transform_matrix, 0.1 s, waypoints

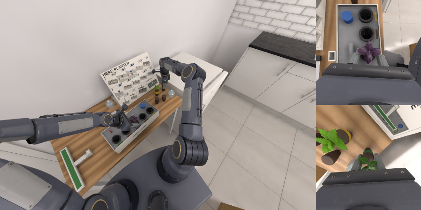R 604 -429 61, 0 0 -100, 88 -48 1, 36. L 380 -62 106, 9 -56 -82, -99 -17 0, 46. Base. Camera 37 -38 709, 51 -30 -81, -50 -86 0
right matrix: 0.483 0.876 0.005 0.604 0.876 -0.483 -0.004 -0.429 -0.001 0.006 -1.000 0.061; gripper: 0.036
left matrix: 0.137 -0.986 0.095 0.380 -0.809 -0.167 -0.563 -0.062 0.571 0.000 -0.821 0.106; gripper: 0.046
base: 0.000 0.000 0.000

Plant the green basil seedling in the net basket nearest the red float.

right matrix: 0.482 0.876 0.004 0.603 0.876 -0.482 -0.003 -0.427 -0.001 0.005 -1.000 0.095; gripper: 0.030
left matrix: 0.134 -0.986 0.097 0.377 -0.808 -0.165 -0.566 -0.046 0.574 -0.003 -0.819 0.129
base: 0.000 0.000 -0.001
